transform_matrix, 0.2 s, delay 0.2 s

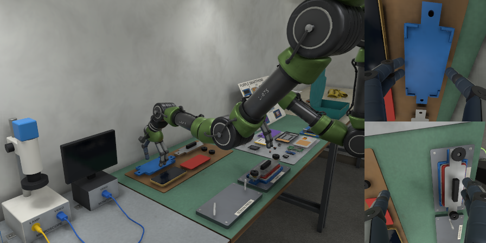R 423 -161 124, 0 0 -100, -100 0 0, 126, tips 0 -75 146, 12 74 147, -12 74 147. L 730 128 45, 0 0 -100, 100 2 0, 74, tips 0 46 145, 12 -45 147, -12 -45 147. Base. Camera -114 898 569, 63 -71 -30, -75 -66 -1
right matrix: -0.002 -1.000 0.000 0.423 -1.000 0.002 0.003 -0.161 -0.003 0.000 -1.000 0.124; gripper: 0.126; thumb: 0.000 -0.075 0.146; index: 0.012 0.074 0.147; middle: -0.012 0.074 0.147
left matrix: -0.025 1.000 -0.001 0.730 1.000 0.025 -0.003 0.128 -0.003 -0.001 -1.000 0.045; gripper: 0.074; thumb: 0.000 0.046 0.145; index: 0.012 -0.045 0.147; middle: -0.012 -0.045 0.147
base: 0.000 0.000 0.000

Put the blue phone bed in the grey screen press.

right matrix: -0.002 -1.000 0.001 0.423 -1.000 0.002 0.003 -0.161 -0.003 -0.001 -1.000 0.124
left matrix: -0.026 1.000 -0.002 0.729 1.000 0.026 -0.005 0.128 -0.005 -0.002 -1.000 0.032; gripper: 0.073; thumb: 0.000 0.044 0.145; index: 0.012 -0.043 0.147; middle: -0.012 -0.043 0.147
